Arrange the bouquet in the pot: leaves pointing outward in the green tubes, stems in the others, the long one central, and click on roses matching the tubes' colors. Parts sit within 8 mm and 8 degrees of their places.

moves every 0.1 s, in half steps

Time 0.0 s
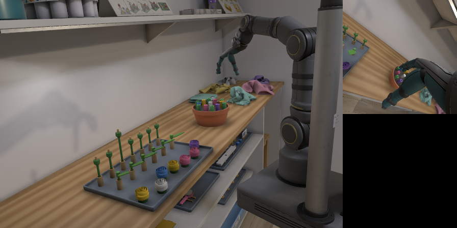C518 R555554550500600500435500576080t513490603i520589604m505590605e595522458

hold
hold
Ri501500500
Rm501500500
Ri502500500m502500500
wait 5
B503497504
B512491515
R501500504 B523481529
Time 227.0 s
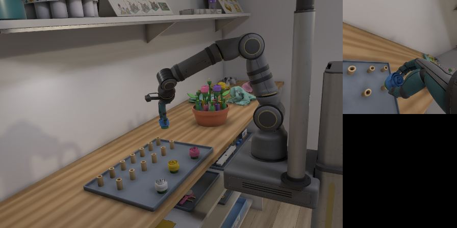C518 R485595532501600499485501599036t513514604i520564605m505563605e566525503

R532464629500514500500
R536464628502514499500
R539464629502512499500
R545464627500512500500
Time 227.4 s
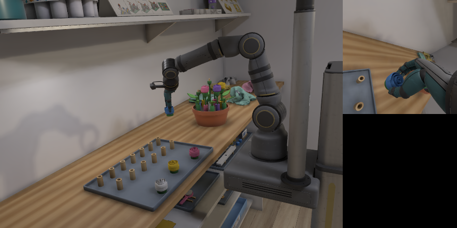C518 R491588554501600499492501600036t513514604i520564605m506563605e569524506

R547464626500512500500
R552464622500514500500
R553464621501514502500
R558464621500512500500
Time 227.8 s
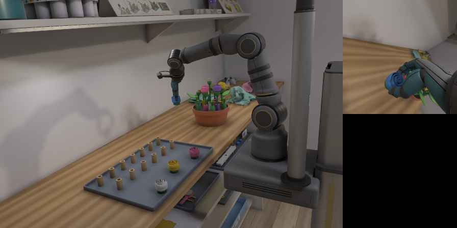C518 R500582575501600499500501600036t513514604i520564605m506563605e569525509

R561464618502512499500
R566464618502512499500
R568466614502514499500e500512542
R569468608500512500500
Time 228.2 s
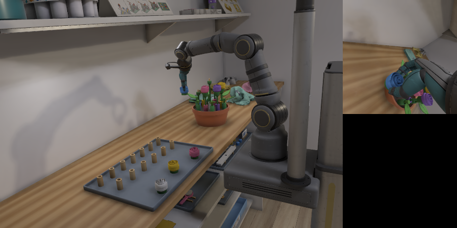C518 R511576595501600499507501600036t513514604i520564605m506563605e568526515

R567470599500512500500
R561474587500510500500
R553480575501508502500
R546486563503506500500
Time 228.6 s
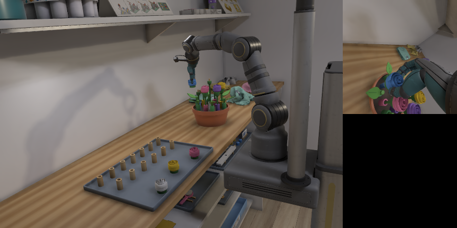C518 R522571611501600498514502599036t513514604i520564605m506563605e568529523

R538492551
R528498536502504499500
R516504523
R508510511
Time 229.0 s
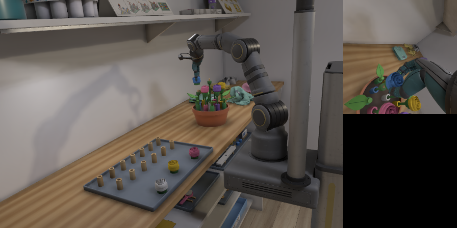C518 R527571618501600499516501599036t513514604i520564605m506563605e568531526

R503512505t502530491i499485497m499486496
R501512502
R500512500
R500510500
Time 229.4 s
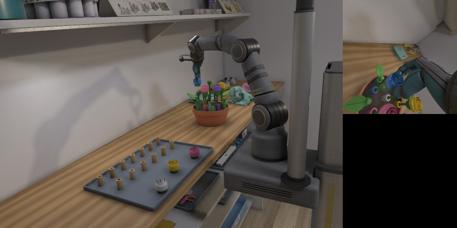C518 R528573619501600499516501599036t513514604i520564605m505563605e568531527

R500506500
R500504500
R500504500
hold
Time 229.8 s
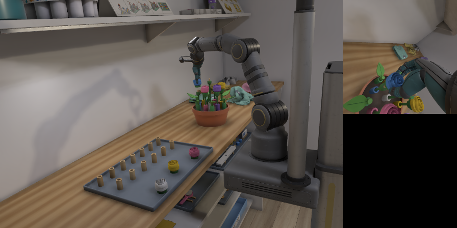C518 R528574619501600499516501599036t513514604i520564605m505563605e568531526

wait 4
R498500501
R497500500
hold
hold
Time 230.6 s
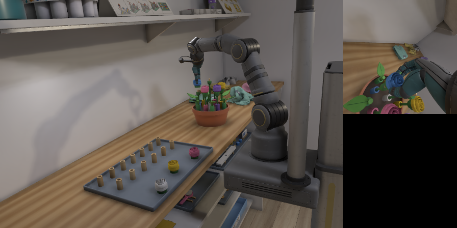C518 R528574618501600499516501599036t513514604i520564605m505563605e568531526

hold
R503506498500500503500
R505512497501500504500
R505520497
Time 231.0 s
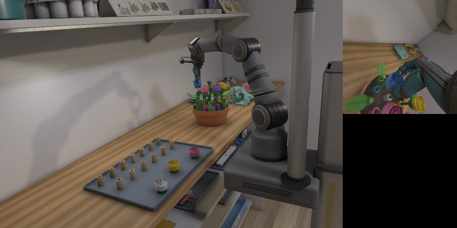C518 R528576618499600499516501599036t513514604i520564605m505563605e569530526

R502524499
R500524500
R500524500
R500524500
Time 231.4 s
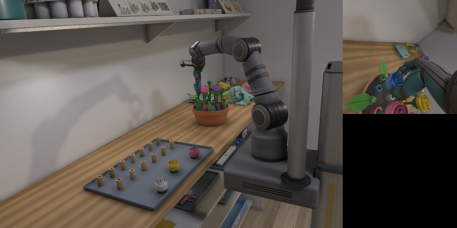C518 R528580618499600500516501599036t513514604i520564605m505563605e569530525

R501524502
R501520502
R500518500
R498518501
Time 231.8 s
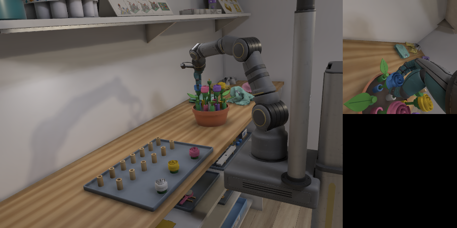C518 R528581618499600501516500599036t512515604i520564605m505563605e569530525

R498516501
R498508501
R498500501
R498492501
R498486501
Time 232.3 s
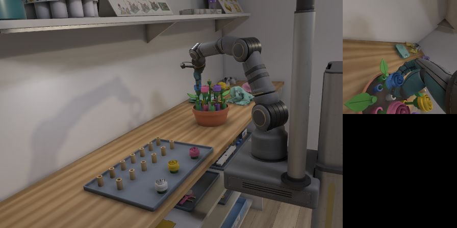C518 R528581618499600500516500599036t512515604i520564605m505563605e569530525

R498486501500500500500i498484496
hold
hold
hold
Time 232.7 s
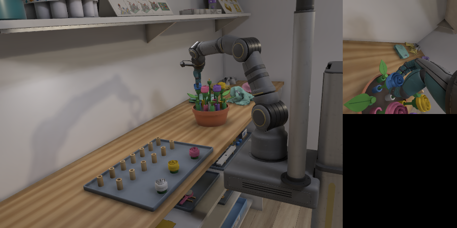C518 R528579618499600500516500599036t512515604i520564605m505563605e569530525

hold
R500504500
R500510500t501523494i498488497m500489497
R500510500t500508499i499496499m500496499
R500508500t500499500i500501500m500501500
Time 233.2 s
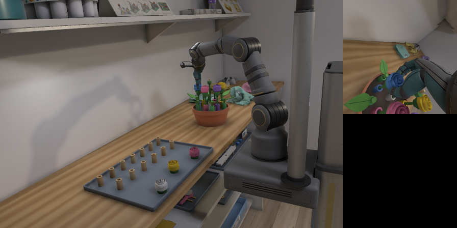C518 R528581618499600500516500599038t512513604i520564605m505563605e569530525

Rt500499500i500501500m500501500
Rt500499500i500502500m500502500
Rt500499500i500502500m500502500
R498498501t500494500i500505500m500506500
R500480500t500493500i500507500m500507500
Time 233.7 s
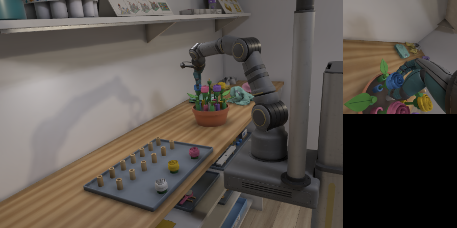C518 R528581618499600500516500599047t512509605i520569605m505569605e569530525

R499460498t500495500i500505500
R497444492t501499500i500502500m501502500
R493440480
R487452450
